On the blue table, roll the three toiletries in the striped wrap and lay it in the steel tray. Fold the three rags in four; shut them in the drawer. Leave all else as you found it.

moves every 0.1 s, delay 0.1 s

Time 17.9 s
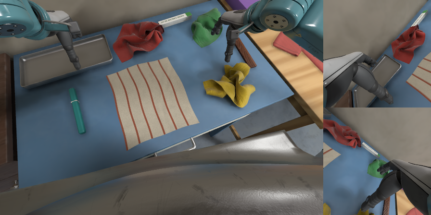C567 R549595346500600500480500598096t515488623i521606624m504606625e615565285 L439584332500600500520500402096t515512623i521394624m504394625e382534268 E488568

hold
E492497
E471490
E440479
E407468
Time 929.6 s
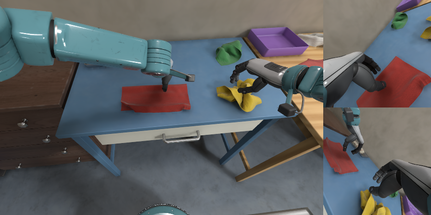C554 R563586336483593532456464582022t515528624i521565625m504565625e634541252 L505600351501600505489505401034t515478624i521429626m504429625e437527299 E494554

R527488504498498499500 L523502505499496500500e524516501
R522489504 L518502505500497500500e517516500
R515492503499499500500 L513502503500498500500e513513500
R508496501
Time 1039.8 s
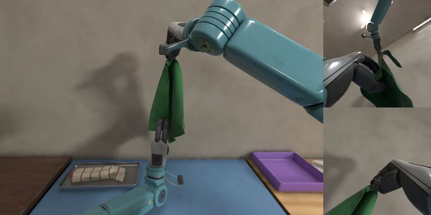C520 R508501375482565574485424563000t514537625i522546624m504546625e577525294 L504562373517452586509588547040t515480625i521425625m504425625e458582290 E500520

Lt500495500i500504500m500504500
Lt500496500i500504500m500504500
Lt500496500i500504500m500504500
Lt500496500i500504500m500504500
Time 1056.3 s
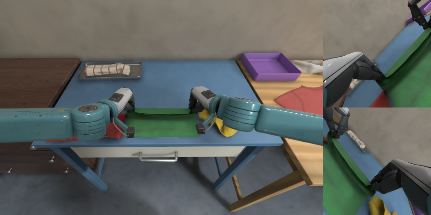C548 R529604343489594533471466589000t514538625i522547625m503547626e610563279 L472604343508592539480540411000t513456625i520448626m505447627e393557285 E500549

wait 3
R500500501 L500500501
hold
L500500501
hold
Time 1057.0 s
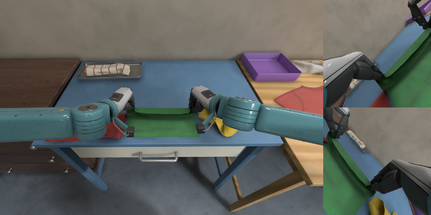C548 R529604344489594533471466589000t514538625i522547625m503547626e610563279 L472604344508592539480540411000t513456625i520448626m505447627e393557285 E500549

hold
R500501497499500500500 L500501496
R500501493498500499500 L500501492
R500501489497500499500 L499502488499500500500
R500502487497500499500 L499502485498500500500
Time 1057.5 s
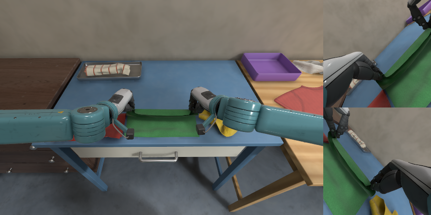C548 R529604342490595531471468590000t514538625i522547625m503547626e610563279 L472604342508592539480540411000t513456625i520448626m505447627e392557285 E500549

R500503486496500499500 L500503483
R500504485496500499500 L500504483498500501500e498500498
R500506486495500498500 L500507485497500501500e499500499
R500509487493500497500 L500509487496500501500e499502499
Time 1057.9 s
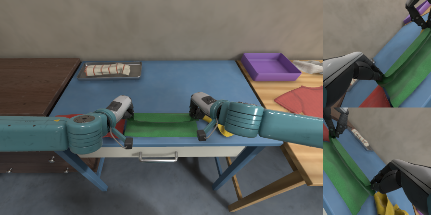C548 R529606335491596526471473592000t514538625i522547625m503547626e611563278 L472606335508593537480537409000t513456625i520448626m505447627e391558283 E500549

R500511488492500497500 L500511488495500501500e500503499
R499512490492500498500 L500512489495500501500e501503500
R500513492493500498500 L500514491496500501500
R500515495493500497500 L500515494497500501500
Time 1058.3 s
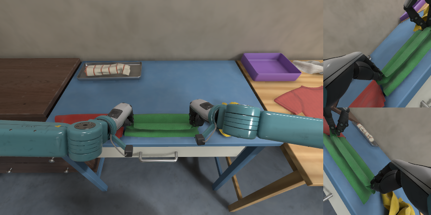C548 R529610330495599515470484594000t514538625i522547625m503547626e610563279 L472610330507595531479531407000t513456625i520448626m505447627e391559283 E500549

R500513498493500497500 L500513497497500501500
R500509499495500498500 L500510498
R500505499
hold
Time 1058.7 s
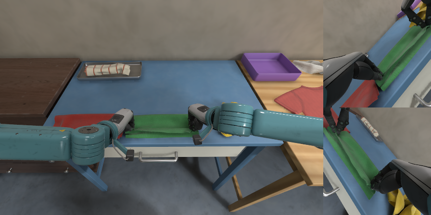C548 R529615329498600507470493595000t514538625i522547625m503547626e608564280 L472615328506596527479528406000t513456625i520448626m504447627e392562283 E500549

hold
L499501500
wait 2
R501497502502500501500 L500496502501500500500
R501491503506500502500 L500491504503500499500
R501485504510500503500 L500484507506500499500
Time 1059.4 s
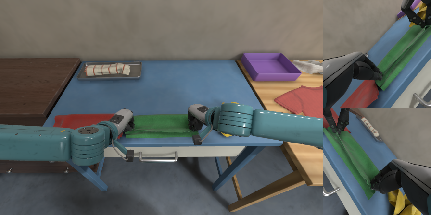C548 R529614329497600508470492595000t514538625i522547625m503547626e608564280 L472615328506596528479529406000t513456625i520448626m504447627e392562282 E500549

R501480505512500504500e508497494 L500480508507500499500
R501478506513500504500e508497493 L500478509508500499500e498492501
R500478507513500504500e507499493 L500478509508500498500e498492501
R500480509511500504500e505499495 L500479511507500498500
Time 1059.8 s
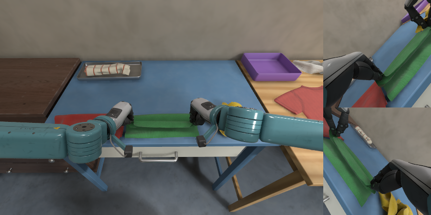C548 R529607332492597524471475592000t514538625i522547625m503547626e611564277 L472607332508593537480538410000t513456625i520448626m505447627e391560282 E500549

R500482512509500503500e503497498 L500481514505500499500
R500482515508500502500e501496501 L500482516505500499500
R501482516507500502500e501496502 L500483516505500499500
R501483516507500502500e501497501 L499483516505499499500
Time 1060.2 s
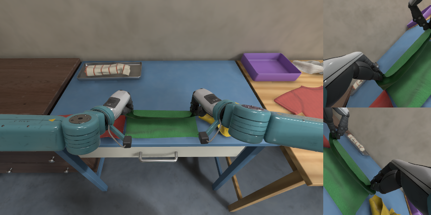C548 R529599337488592537472461588000t514538625i522547624m503547626e612563276 L472599338510589545480546413000t513456625i520448626m505447627e390557283 E500549

R501484516507500502500e500497501 L500483516505500499500
R500486517506500503500e499498502 L500486517504500499500
R500490518506500502500e498500502 L499491519504500499500
R500498520505500502500e496503502 L500497521504500499500
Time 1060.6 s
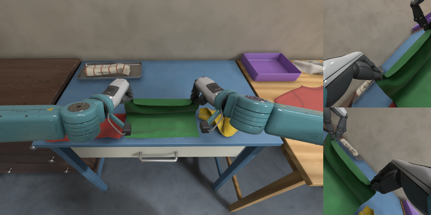C548 R529591345485588546473452584000t514538625i522547624m503547626e612561277 L472592345511585551481552417000t513456625i520448626m505447627e391554284 E500549

R500503521504500502500e495505502 L500502521504500499500
R501505518504500501500e496506502 L500505517503500499500
R501505511504500501500e498505500 L500505510502500499500
R500503496 L500503496502500500500
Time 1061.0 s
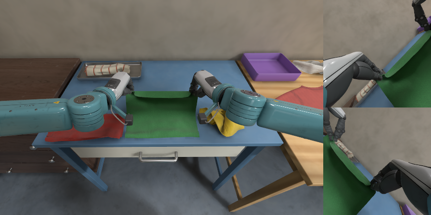C548 R529591353483584552474446580000t514538625i522547624m503547626e611563278 L472592353512583555482556419000t513456625i520448626m505447627e392555285 E500549

R500501482 L500501483
R500501476 L500501476
R500503476 L500503476
R500506477 L499507477
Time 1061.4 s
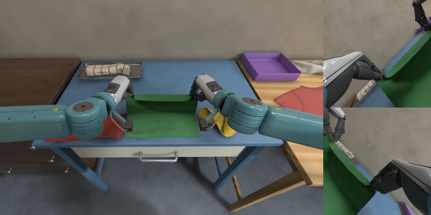C548 R529592348483583553475444579000t514538625i522547624m503547626e612565276 L472592348512582556482558420000t513456625i520449626m505447627e391557284 E500549

R500509478 L499509478e497505495
R500512479 L500511479
R500514479 L501513480
R500515480 L500515480
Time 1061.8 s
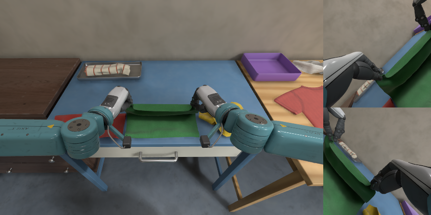C548 R529596338483583553475444579000t514538625i522547624m503547626e614568271 L472596339512582557482558420000t513456625i520449626m505447627e389560281 E500549

R500515482e502506492 L500515482
R500513486 L500513486
R500510490 L500510490
L500506494
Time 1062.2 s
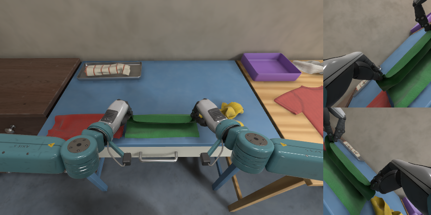C548 R529602331483583553475444579000t514538625i522547624m503547626e615571268 L472602331512582557482558420000t513456625i520449626m505447627e389564279 E500549

R500502498 L500502498
R500500500
hold
hold
R500496504 L500496503
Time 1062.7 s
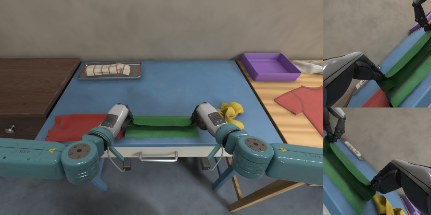C548 R529603330483583553475444579000t514538625i522547624m503547626e615572267 L472603330512582556482558420000t513456625i520449626m505447627e389566278 E500549

R500491508 L500491507499500500500
R500486512499500499500 L500486511498500500500
R500483515498500499500 L500483513498500500500e500485508
R500481516498500499500 L499481515498500500500e500483508
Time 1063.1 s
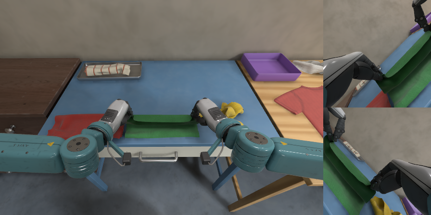C548 R529600333483583553475445579000t514538625i522547624m503547626e615570269 L472600332512582555482557420000t513456625i520448626m505447627e389563279 E500549

R500481517498501499500 L500482516e500485507
R501482519 L500483517499500500500
R500485521498500500500 L500485520499500501500
R500487522498500500500e496486511 L500487521
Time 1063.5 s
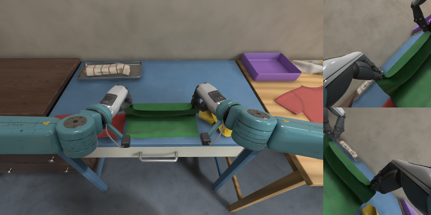C548 R529592340485585550475447581000t514538625i522547624m503547626e614565274 L472592339512584553482555418000t513456625i520448626m505447627e389557282 E500549

R500490522498500499500 L500490522499500500500
R500498522 L500498521
R500506521 L500507521
R501512521 L500512521
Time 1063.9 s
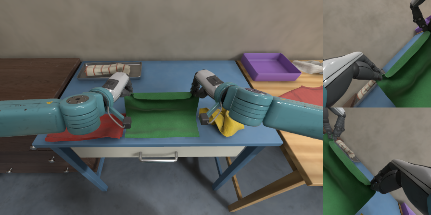C548 R529589349485587548474450583000t514538625i522547624m503547626e611561279 L472589348512585552482553417000t513456625i520448626m505447627e391554285 E500549

R500513518500500500500 L500513518
R500514505 L500513505
R500514492499500500500 L499514492e499505498
R500513483498500500500 L500514483
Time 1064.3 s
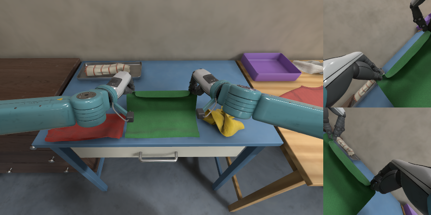C548 R529594355485587548474450583000t514538625i522547624m503547626e609563279 L472594355512585552482553417000t513456625i520448626m505447627e393556285 E500549

R500513480498500499500 L500514480
R500514479498500499500 L499514479
R500515479497500499500e504502494 L499514479499500500500
R500515480495500498500 L500515479498500501500
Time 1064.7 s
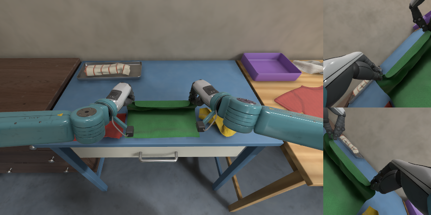C548 R529600348486588545474453584000t514538625i522547624m503547626e610566276 L472600347512584552482554418000t513456625i520448626m505447627e391560283 E500549

R500514481494500498500 L500515480498500501500
R500515481493500498500 L500515480498500500500
R500515481493500497500 L500515480497500500500e499507496
R499515481491500497500 L500515480497500501500e500506497
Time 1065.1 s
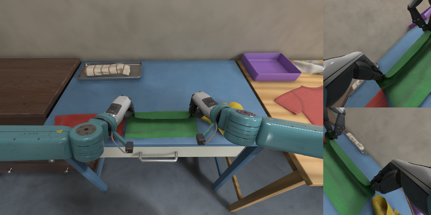C548 R529606339488592538473460588000t514538625i522546624m503547626e611567275 L472606338511586550481551416000t513456625i520448626m505447627e391564280 E500549

R499514483490500497500 L500515481497500501500e501507497
R500511486491500497500 L500513485e501507496
R500508489494500498500 L500509489498500500500
R500504495497500499500 L500504494
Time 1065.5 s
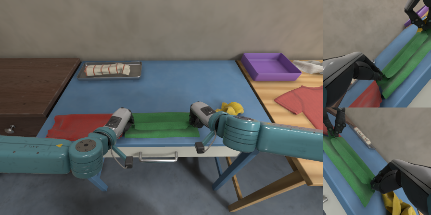C548 R529612331492596526471473592000t514539624i522545624m503547626e611568275 L472612330510588547481548414000t513456625i520448626m505447627e390566279 E500549

hold
R500500500
R500500500
hold
hold
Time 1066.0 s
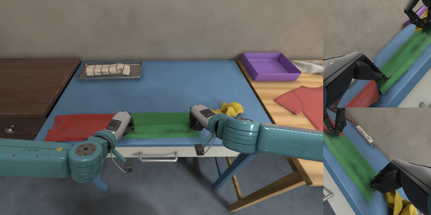C548 R529613330493597523471476593000t514539624i522545624m503547626e611568275 L472613329511588546481547414000t513456625i520448626m505447627e390567278 E500549

R500501499498499499500 L500501499
R500502498496498499500 L500502498
R499503498495498498500 L500503496
R500503497494497498500 L500503495
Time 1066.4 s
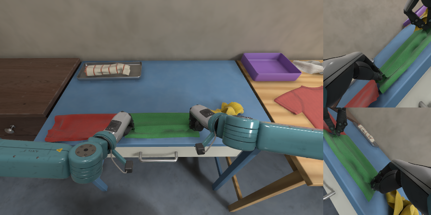C548 R529614329494598520469479593000t514539624i522545624m503547626e611567276 L472614328511588546481547414000t513456625i520448626m505447627e390567278 E500549

R500504496492497498500 L500503494500499501500
R500504496492497497500 L499503495
R500503497494497498500 L500503496
R500502497496498499500 L499502497
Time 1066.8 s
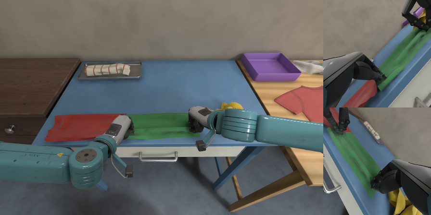C548 R529616327497600509464490593000t514539624i522545624m503547626e610565278 L472615326510588546481547414000t513456625i520448626m505447627e391569278 E500549

L500501498
R500500500499500499500
hold
R500500500
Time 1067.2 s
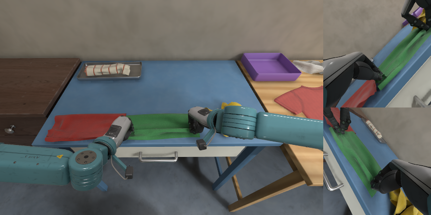C548 R529616327498600506463493593000t514539624i522545624m503547626e610564278 L472616325510588546481547414000t513456625i520448626m505447627e391569277 E500549

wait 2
R500501500t502513496i499495498m501497498 L500500499t503483494i500511496m500507496
R501501499t502502498i500505501m501506499 L499500498t503496498i501499500m500499498
R501501498t501490500i500518502m501516501 L499501497t502510500i501491500m500491499
R501501497t501486500i499520502m500518499 L499501497t502514499i500486500m500488499
